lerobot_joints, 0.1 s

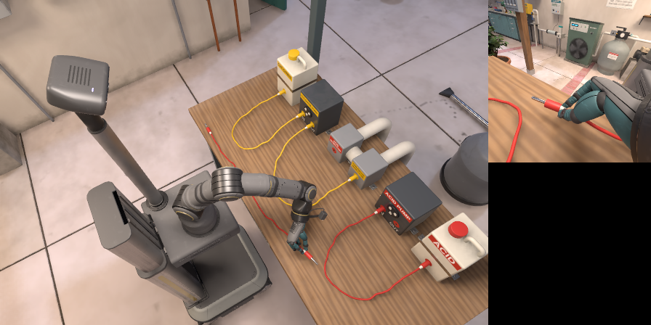R joints 48 32 26 109 120 -80 14, 323 -300 917, 8 -58 -81, -99 -15 0, 0, tips 13 28 105, 14 44 106, 6 37 54. Torso joints 537. Base. Camera 91 -540 2106, 17 48 -86, 87 -48 -10
{"j1.pos": 47.8, "j2.pos": 31.6, "j3.pos": 26.0, "j4.pos": 109.2, "j5.pos": 119.9, "j6.pos": -79.6, "j7.pos": 14.1, "grip.pos": 0, "thumb_x.pos": 13.0, "thumb_y.pos": 27.7, "thumb_z.pos": 105.2, "index_x.pos": 13.9, "index_y.pos": 43.9, "index_z.pos": 105.6, "middle_x.pos": 5.6, "middle_y.pos": 37.5, "middle_z.pos": 54.3, "t1.pos": 537.3, "forward.pos": 0.0, "left.pos": 0.0, "turn_left.pos": 0.0}

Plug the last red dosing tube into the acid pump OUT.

{"j1.pos": 47.5, "j2.pos": 31.6, "j3.pos": 26.3, "j4.pos": 108.3, "j5.pos": 112.7, "j6.pos": -74.2, "j7.pos": 7.2, "grip.pos": 0, "thumb_x.pos": 13.2, "thumb_y.pos": 37.2, "thumb_z.pos": 102.5, "index_x.pos": 15.0, "index_y.pos": 36.7, "index_z.pos": 103.1, "middle_x.pos": 5.6, "middle_y.pos": 37.6, "middle_z.pos": 54.7, "t1.pos": 537.3, "forward.pos": 0.1, "left.pos": 0.1, "turn_left.pos": 0.0}
